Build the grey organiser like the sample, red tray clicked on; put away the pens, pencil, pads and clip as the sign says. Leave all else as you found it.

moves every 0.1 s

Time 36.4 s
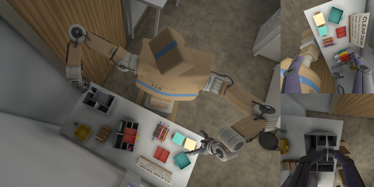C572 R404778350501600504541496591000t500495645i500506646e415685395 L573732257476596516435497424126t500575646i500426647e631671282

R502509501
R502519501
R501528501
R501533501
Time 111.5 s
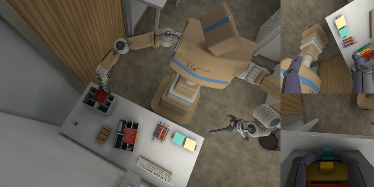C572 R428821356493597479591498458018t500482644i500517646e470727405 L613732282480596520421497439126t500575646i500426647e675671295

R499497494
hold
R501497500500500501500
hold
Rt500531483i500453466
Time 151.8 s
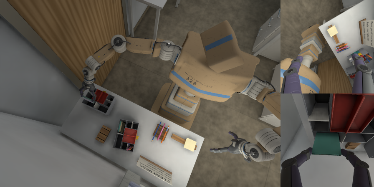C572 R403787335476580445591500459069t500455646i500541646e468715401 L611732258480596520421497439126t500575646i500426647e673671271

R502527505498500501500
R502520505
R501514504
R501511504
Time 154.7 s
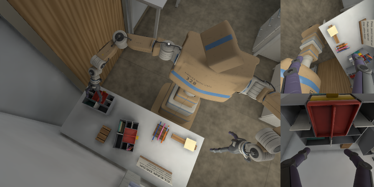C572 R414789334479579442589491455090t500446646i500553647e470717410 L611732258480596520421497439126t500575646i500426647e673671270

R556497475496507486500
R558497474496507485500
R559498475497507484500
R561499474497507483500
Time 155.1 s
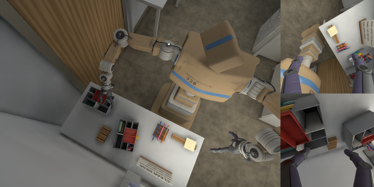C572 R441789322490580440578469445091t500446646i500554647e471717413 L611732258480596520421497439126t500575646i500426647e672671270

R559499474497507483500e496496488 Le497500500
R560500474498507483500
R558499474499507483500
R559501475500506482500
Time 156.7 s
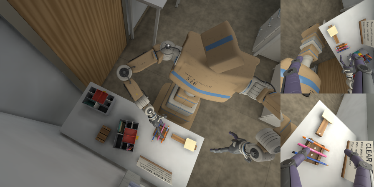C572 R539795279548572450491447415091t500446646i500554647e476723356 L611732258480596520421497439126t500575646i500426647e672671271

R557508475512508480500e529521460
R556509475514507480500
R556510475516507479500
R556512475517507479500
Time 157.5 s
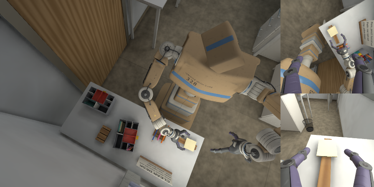C572 R583809259575557467460500408091t500446646i500554647e508744331 L611732258480596520421497439126t500575646i500426647e673671271

R502512500500501500500
R499503501
hold
hold
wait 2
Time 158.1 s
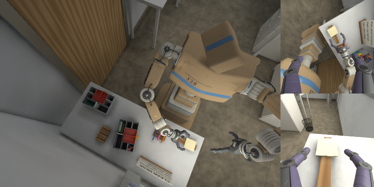C572 R583811259575557467459500409091t500446646i500554647e510746331 L611732258480596520421497439126t500575646i500426647e673671271

R498498502
R498499502
R498499502
hold
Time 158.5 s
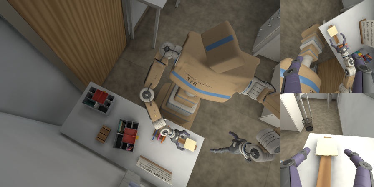C572 R582811259575557467459500409091t500446646i500554647e510746331 L611732258480596520421497439126t500575646i500426647e673671271

hold
hold
R503507500500499500500
R506516499
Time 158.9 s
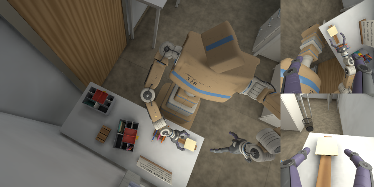C572 R583812259575557467460500408091t500446646i500554647e511746331 L611732258480596520421497439126t500575646i500426647e673671271

R508522498
R508524499
R505515500
hold
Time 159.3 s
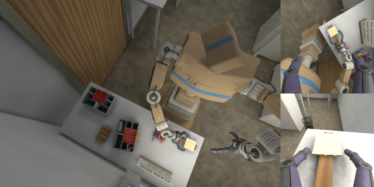C572 R586821258575557468460500408091t500446646i500554647e520751329 L611732258480596520421497439126t500575646i500426647e673671271

hold
hold
Rt500508500i500495500
hold
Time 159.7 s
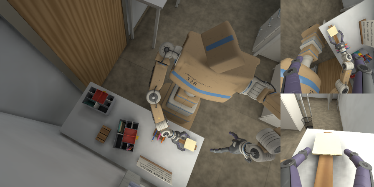C572 R586821258575557467460500408085t500450646i500551647e520751329 L611732258480596520421497439126t500575646i500426647e673671271

Ri500495500
Rt500501500i500495500
Rt500499500i500495500
Rt500501500i500495500
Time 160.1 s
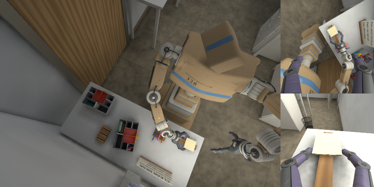C572 R586821258575558467460500408076t500453646i500546647e520751329 L611732258480596520421497439126t500575646i500426647e673671271

Rt500502500i500495500
Rt500503500i500495500
Ri500495500
Rt500511499i500482498
Rt500520497i500470494
Rt500524496i500466492
Rt500526496i500465491
Ri500464491
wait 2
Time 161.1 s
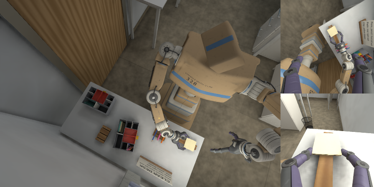C572 R586821258575558467460500408069t500456646i500542646e520751329 L611732258480596520421497439126t500575646i500426647e673671271

R499485502
R496472503499499501500e479483499
R481464509494498506500e460473504
R465464517490496511500e450470512
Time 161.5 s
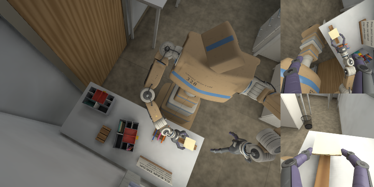C572 R580810260572560465462492408069t500456646i500542646e510745330 L611732257480596521421497439126t500575646i500426647e673671271

R453467521488494514500e450469519
R448471523488493515500e455469522
R446474524488493515500e459469526
R444475525488493516500e462468530
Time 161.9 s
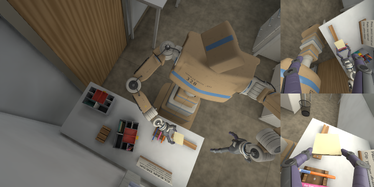C572 R558799269561568459474468409069t500456646i500542646e489731340 L611732258480596521421497439126t500575646i500426647e673671271

R445478525490492515500e468470531
R443479525491492515500e472471533
R442481525491492515500e475474536
R443482525492492516500
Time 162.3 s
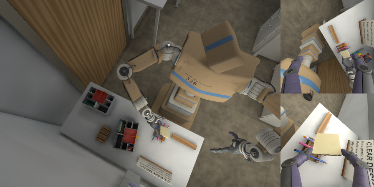C572 R533791279549574455493451413069t500456646i500542646e476719356 L611732258480596521421497439126t500575646i500426647e673671271

R444483525493493515500
R442482525493492516500
R442484525494492516500e488483538
R443485525495492516500e492485535
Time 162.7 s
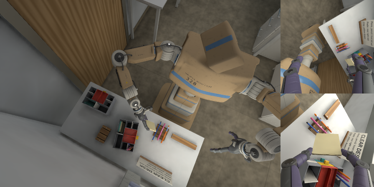C572 R508784289537579451514443419069t500456646i500542646e470711373 L611732258480596520421497439126t500575646i500426647e672671271

R441485525495492516500e494488535
R442486524495492516500e497493531
R442487524496492516500e498494529
R443488524496492516500e500496525
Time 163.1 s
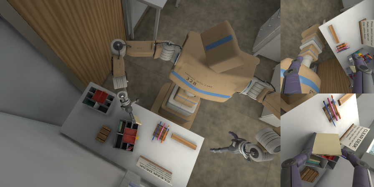C572 R486780298526582449534443425069t500456646i500542646e468708388 L611732258480596520421497439126t500575646i500426647e673671271

R441488525497492516500e500497524
R441488526497492517500e501499521
R442489525498492517500e501499516
R442490524498491517500e501499511
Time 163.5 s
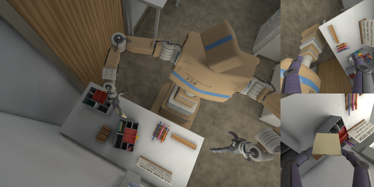C572 R458775309511584446558451435069t500456646i500542646e468708398 L611732258480596520421497439126t500575646i500426647e672671271

R441491524499491517500e501497506
R443492524499492518500
R441493525500492519500
R441495526501491519500
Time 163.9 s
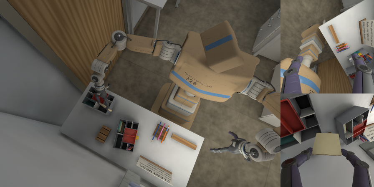C572 R436773318499584446574464443069t500456646i500542646e468707402 L611732258480596520421497439126t500575646i500426647e672671271

R441496525501490520500
R442499525502490521500
R445503524503491521500
R452506520503492519500
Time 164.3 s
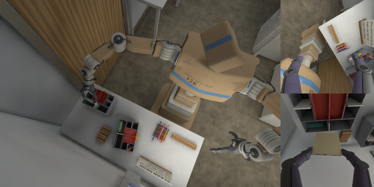C572 R408774329482582446589491456069t500456646i500542646e468707399 L611732258480596520421497439126t500575646i500426647e673671271

R470511513502495513500
R485515507501498507500
R496510503
R500502501500500502500
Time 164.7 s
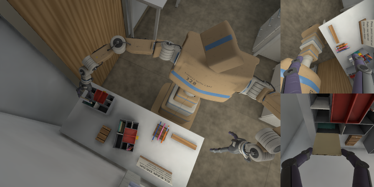C572 R401779332477581446591499459069t500456646i500542646e468710396 L611732258480596520421497439126t500575646i500426647e673671271

hold
hold
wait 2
R503498500
R504498499
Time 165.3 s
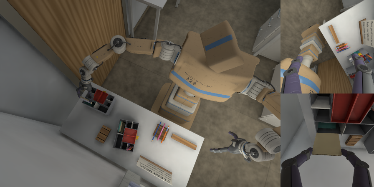C572 R401779332476581446591500459069t500456646i500542646e468710397 L611732258480596520421497439126t500575646i500426647e673671271

R504497500
hold
hold
R502500501
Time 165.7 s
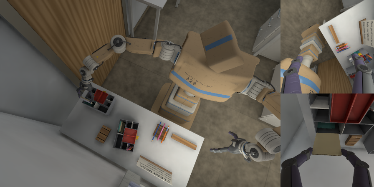C572 R402779332476581446591500459069t500456646i500542646e468710397 L611732258480596520421497439126t500575646i500426647e673671271

R502508501
R502518502499500500500
R502527503498500500500
R502531504497500501500
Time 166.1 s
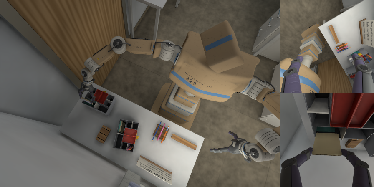C572 R402787332476580446591500459069t500456646i500542646e467714397 L611732258480596520421497439126t500575646i500426647e673671271

R502527505
R502520505
R502514504499500501500
R501510504
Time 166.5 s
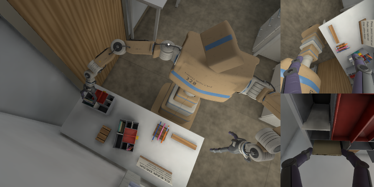C572 R402797334475579444591500459069t500456646i500542646e467719398 L611732258480596520421497439126t500575646i500426647e673671271

R501505503
hold
hold
hold
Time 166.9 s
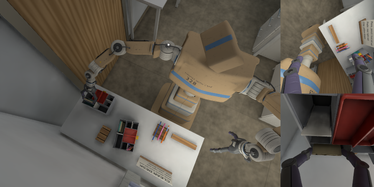C572 R402799334475579444591500459069t500456646i500542646e468720398 L611732258480596520421497439126t500575646i500426647e673671271

R504498505
R506498509
R504497508
hold
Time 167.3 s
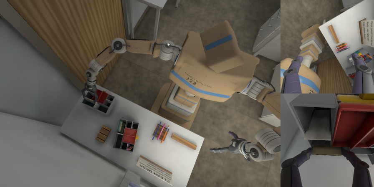C572 R403799337475579443591500459069t500456646i500542646e468720401 L611732258480596520421497439126t500575646i500426647e673671271

R502498501
hold
Rt500519498i500472495
Rt500506500i500490500
Rt500499500i500501500
Rt500497500i500503500
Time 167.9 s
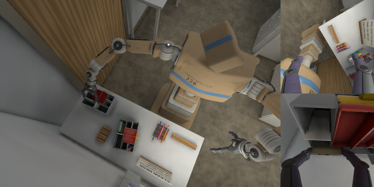C572 R403799337475579444591500459071t500455646i500543647e468720401 L611732258480596520421497439126t500575646i500426647e673671271

Rt500496500i500504500
hold
Rt500499500
Rt500501500
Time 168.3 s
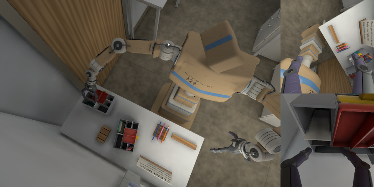C572 R403799337475579444591500459079t500452646i500547647e468720401 L611732258480596520421497439126t500575646i500426647e673671271

Ri500501500
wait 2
R503486502t500512500i500488500
R507474504
R522471501502499499500t500510500i500488500
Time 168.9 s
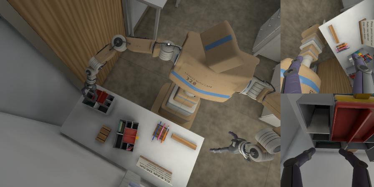C572 R405793338475579444591500459059t500462646i500537647e468718404 L611732258480596520421497439126t500575646i500426647e673671271

R540475497504498497500t500511500i500488500
R553484492505498496500t500511500i500488500
R560492489504498496500t500512500i500487500
R562498487503498495500t500509500
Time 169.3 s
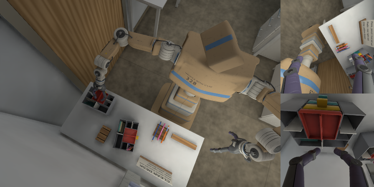C572 R427788334480583448592498461031t500476646i500523647e471716414 L611732258480596520421497439126t500575646i500426647e672671271

R564500487501498494500t500506498i500490497
R563502487500498494500t500504500i500495500
R563503487499499493500t500506498i500491497
R562504487498499492500t500513496i500482493
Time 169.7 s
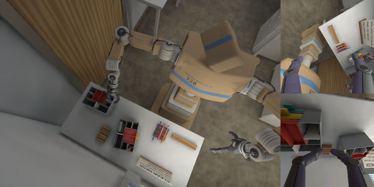C572 R453789328488584448592490463014t500483645i500514645e472717418 L611732258480596520421497439126t500575646i500426647e672671271

R564505486497499491500t500502500i500496499
R562507486497500490500t500496502i500507503
R563508486497501488500
R562509486496502487500
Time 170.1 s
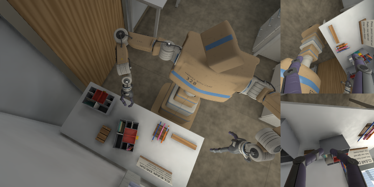C572 R479792322499583444589476462016t500482645i500516646e471717414 L611732258480596520421497439126t500575646i500426647e672671271

R560509487496502487500e493498477
R561510486497502486500
R558511486497503487500
R559514485497502489500
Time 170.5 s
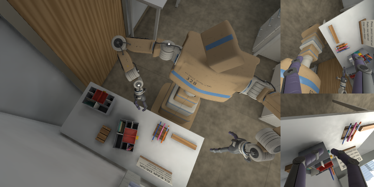C572 R504798316512579440582458460018t500482646i500517646e468718403 L611732258480596520421497439126t500575646i500426647e672671270

R559515484498501492500
R559518483499501495500
R556519483
R550522482
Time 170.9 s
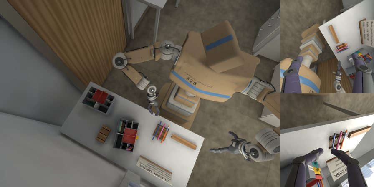C572 R528806309516578440578453460018t500482646i500517646e469725379 L611732258480596520421497439126t500575646i500426647e672671270

R542524482
R526521485
R512516487
R503508493
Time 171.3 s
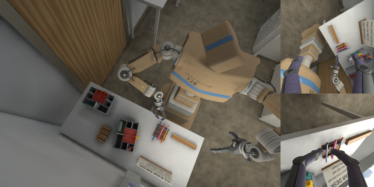C572 R538815302515578439578453460018t500482646i500517646e475736363 L611732258480596520421497439126t500575646i500426647e673671270

hold
hold
hold
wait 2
R499500502
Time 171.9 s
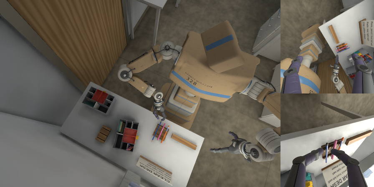C572 R538815302516578439578453460018t500482646i500517646e476736363 L611732258480596520421497439126t500575646i500426647e673671270

hold
hold
hold
R501505496
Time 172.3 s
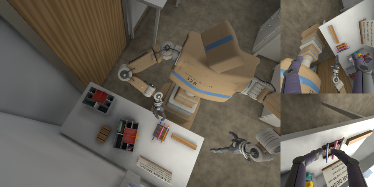C572 R537815302516578439579453460018t500482646i500517646e475736364 L611732258480596520421497439126t500575646i500426647e673671270

R503511491500499500500
R504515488e508506486
R504515488e509507486
R503509492
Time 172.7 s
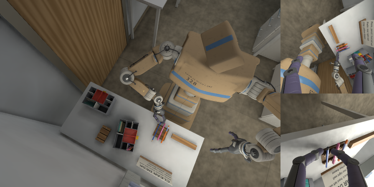C572 R539822297516578440579453460018t500482646i500517646e478739359 L611732258480596520421497439126t500575646i500426647e672671271

hold
hold
hold
Rt500504500i500496500
hold
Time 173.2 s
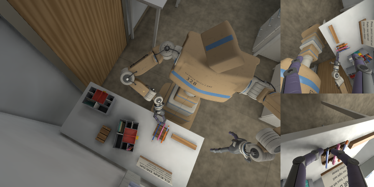C572 R539822297516578440579453461017t500483646i500516646e479740359 L611732258480596520421497439126t500575646i500426647e672671271

Rt500504500i500495500
Rt500504500i500495500
Rt500504500i500495500
Rt500504500i500495500
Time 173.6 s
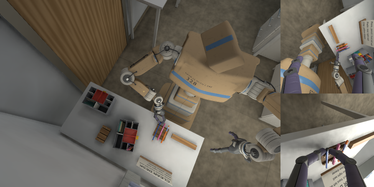C572 R539822297516578440579453460006t500488646i500511647e479740359 L611732258480596520421497439126t500575646i500426647e672671271

Rt500502500i500499500
Rt500506497i500489495
Rt500514493i500478488
Rt500519489i500470481
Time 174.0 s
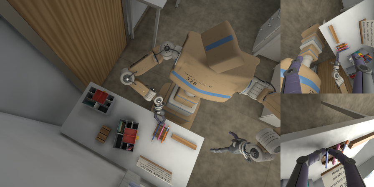C572 R539822297516578440579453460002t500490645i500509646e479740359 L611732258480596520421497439126t500575646i500426647e672671271

Ri500471483
Rt500519490
hold
hold
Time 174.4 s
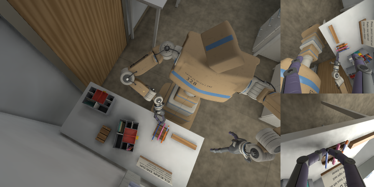C572 R539822297516578440579453460001t500491645i500508646e479740359 L611732258480596520421497439126t500575646i500426647e672671271

R499486502
R496473503
R486462507
R475457512
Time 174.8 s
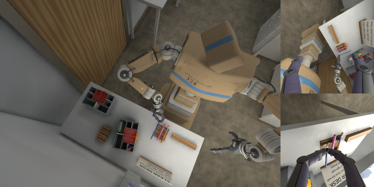C572 R535810299516578439579453461001t500491645i500508646e475733361 L611732258480596521421497439126t500575646i500426647e672671271

R465455517e479459537
R458455520500502499500e481461550
R455458522500508493500e485469564
R455462522501515485500
